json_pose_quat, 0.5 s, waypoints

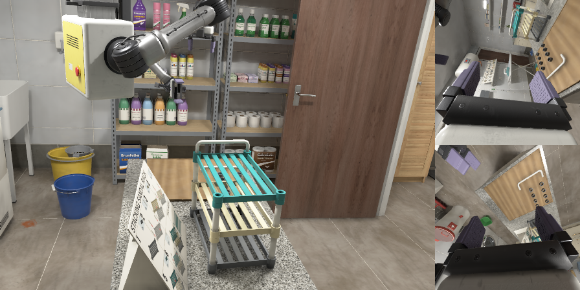R 511 76 1369, 1 2 -100, 69 -72 -1, 94. L 488 225 1132, -26 -97 1, 0 -1 -100, 94. Base. Camera -472 -1487 1567, 55 77 -34, 83 -56 7
{"right": {"position": [0.511, 0.076, 1.369], "rotation": [0.010, -0.927, -0.374, -0.008], "gripper": 0.094}, "left": {"position": [0.488, 0.225, 1.132], "rotation": [0.091, -0.093, -0.699, 0.703], "gripper": 0.094}, "base": [0.000, 0.000, 0.000]}

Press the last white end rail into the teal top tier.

{"right": {"position": [0.513, 0.062, 1.315], "rotation": [-0.005, -0.948, -0.311, -0.063], "gripper": 0.054}}
